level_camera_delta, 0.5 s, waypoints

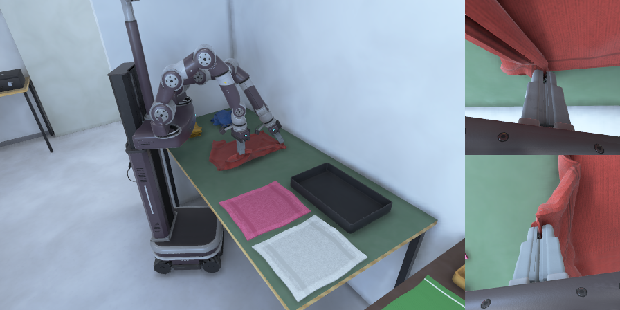R -12 738 1248, -1 100 0, -48 0 87, 4. L 217 815 1470, 48 88 3, -7 1 100, 2. Base. Camera 1629, -4 52 85, 100 7 0

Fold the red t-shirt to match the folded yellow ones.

R515520477500500500497 L500500500500500500502 B500500500
